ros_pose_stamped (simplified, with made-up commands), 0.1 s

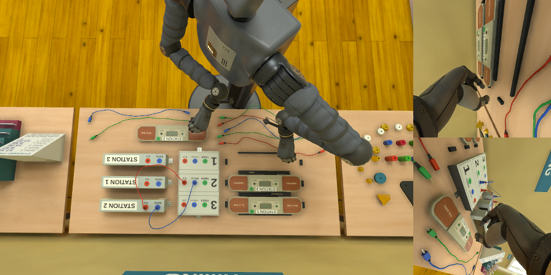R 320 57 131, 55 -45 -70, 63 78 -1, 9, tips 16 30 124, 16 64 125, 6 44 74, -10 41 66, -21 39 60. L 62 468 84, -28 65 -71, -92 -39 0, 9, tips 15 -30 124, 15 -64 125, 6 -43 74, -10 -40 66, -22 -40 59. Base. Camera 421 278 1261, -10 -11 -99, -75 66 0
right_pose: {position: {x: 0.3196, y: 0.0575, z: 0.1308}, orientation: {x: 0.307, y: 0.871, z: -0.131, w: 0.362}}
right_gripper: {position: 0.0094}
right_thumb: {thumb_x: 0.0155, thumb_y: 0.0296, thumb_z: 0.1241}
right_index: {index_x: 0.0155, index_y: 0.0643, index_z: 0.1252}
right_middle: {middle_x: 0.0064, middle_y: 0.0438, middle_z: 0.0741}
right_ring: {ring_x: -0.0097, ring_y: 0.0406, ring_z: 0.0662}
right_little: {little_x: -0.0210, little_y: 0.0386, little_z: 0.0597}
left_pose: {position: {x: 0.0625, y: 0.4685, z: 0.0838}, orientation: {x: -0.770, y: 0.512, z: 0.318, w: 0.209}}
left_gripper: {position: 0.0091}
left_thumb: {thumb_x: 0.0153, thumb_y: -0.0295, thumb_z: 0.1241}
left_index: {index_x: 0.0154, index_y: -0.0639, index_z: 0.1252}
left_middle: {middle_x: 0.0063, middle_y: -0.0433, middle_z: 0.0742}
left_ring: {ring_x: -0.0100, ring_y: -0.0402, ring_z: 0.0661}
left_little: {little_x: -0.0218, little_y: -0.0395, little_z: 0.0593}
base: {forward: 0.0000, left: 0.0000, turn_left: 0.000}

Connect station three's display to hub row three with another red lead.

right_pose: {position: {x: 0.3196, y: 0.0568, z: 0.1309}, orientation: {x: 0.307, y: 0.871, z: -0.130, w: 0.362}}
right_gripper: {position: 0.0091}
right_thumb: {thumb_x: 0.0156, thumb_y: 0.0299, thumb_z: 0.1240}
right_index: {index_x: 0.0155, index_y: 0.0635, index_z: 0.1251}
right_middle: {middle_x: 0.0063, middle_y: 0.0431, middle_z: 0.0737}
right_little: {little_x: -0.0216, little_y: 0.0386, little_z: 0.0590}
left_pose: {position: {x: 0.0627, y: 0.4678, z: 0.0842}, orientation: {x: -0.770, y: 0.512, z: 0.318, w: 0.210}}
left_gripper: {position: 0.0092}
left_thumb: {thumb_x: 0.0152, thumb_y: -0.0295, thumb_z: 0.1240}
left_index: {index_x: 0.0153, index_y: -0.0637, index_z: 0.1252}
left_middle: {middle_x: 0.0062, middle_y: -0.0434, middle_z: 0.0744}
left_ring: {ring_x: -0.0100, ring_y: -0.0402, ring_z: 0.0658}
left_little: {little_x: -0.0216, little_y: -0.0395, little_z: 0.0594}
base: {forward: -0.0362, left: -0.0019, turn_left: 0.115}
